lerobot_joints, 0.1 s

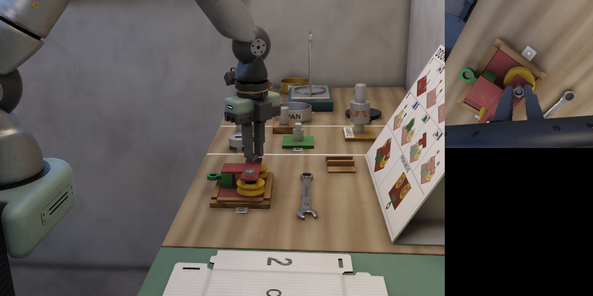R joints 59 35 -2 109 2 37 -104, 282 -428 75, 0 0 -100, 67 -74 0, 16. Torso joints 525. Camera -811 -531 459, 94 14 -32, 14 -99 -4
{"j1.pos": 58.6, "j2.pos": 34.9, "j3.pos": -2.4, "j4.pos": 108.7, "j5.pos": 2.2, "j6.pos": 36.7, "j7.pos": -104.2, "grip.pos": 15, "t1.pos": 525.0}

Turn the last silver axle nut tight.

{"j1.pos": 53.0, "j2.pos": 35.3, "j3.pos": -9.6, "j4.pos": 108.5, "j5.pos": 9.3, "j6.pos": 37.1, "j7.pos": -80.7, "grip.pos": 0, "t1.pos": 525.0}
